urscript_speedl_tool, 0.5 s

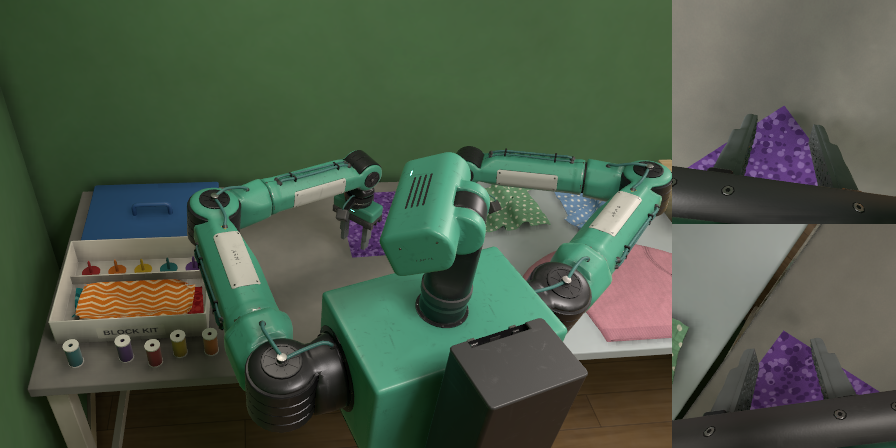R 346 1077 1221, 0 100 0, -59 0 -80, 48. L 98 1073 1183, -1 100 1, -81 -1 59, 48. Base. Camera 1136, 3 66 75, 100 -5 0

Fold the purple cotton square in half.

speedl(in_tool([-0.001, 0.000, 0.070, 0.00, 0.00, 0.00]), a=5) # right
rq_move(143) # right
speedl(in_tool([-0.001, 0.000, 0.077, 0.00, 0.00, 0.00]), a=5) # left
rq_move(143) # left
set_base([0.000, 0.000, 0.000])
